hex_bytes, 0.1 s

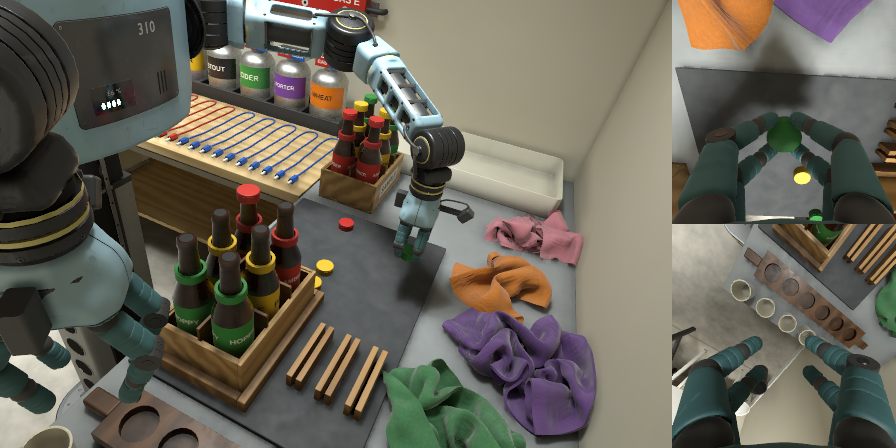R -155 297 190, 0 100 0, 98 0 19, 43, tips 18 -30 131, 19 29 131, -19 29 131, -19 -29 131. L 202 504 627, 1 100 -1, -39 0 -92, 10, tips 19 13 130, 19 -13 130, -19 -14 130, -19 14 130. Base. Camera 608, 6 59 81, 99 -11 0

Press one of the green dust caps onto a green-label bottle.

8008008008008008009E98008008008008008008008008008008008007D48376E3800800800FFF800800800800800800800800800800800800800800800
